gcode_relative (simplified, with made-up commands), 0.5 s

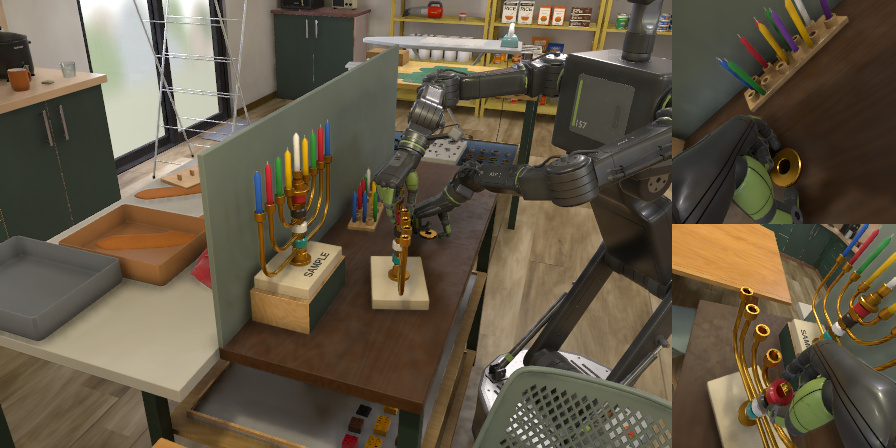R 625 -3 1002, -4 15 -99, 97 26 0, 16, tips 16 25 124, 16 67 125, 7 45 63, -10 43 56, -22 42 51. L 427 -189 820, 1 0 -100, -71 70 -1, 34, tips 15 -13 110, 15 -80 111, 6 -44 74, -10 -40 66, -22 -39 60. Base. Camera 1203 969 1542, -36 -82 -45, -92 40 0

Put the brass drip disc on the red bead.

T1 G91 G1 X0.0 Y0.0 Z0.0 A0.0 B0.0 C0.0 S15.0
T1 M100 (thumb) -1.3 -17.3 4.0
T1 M100 (index) -2.1 18.6 5.0
T2 G91 G1 X0.6 Y0.6 Z-2.0 A0.0 B0.0 C0.0 S27.1
T2 M100 (thumb) 1.2 -6.4 -0.9
T2 M100 (index) 0.1 5.2 -2.2
T2 M100 (middle) 0.0 0.0 -2.1
T2 M100 (ring) 0.0 0.0 -2.1
T2 M100 (little) 0.8 0.0 -1.1
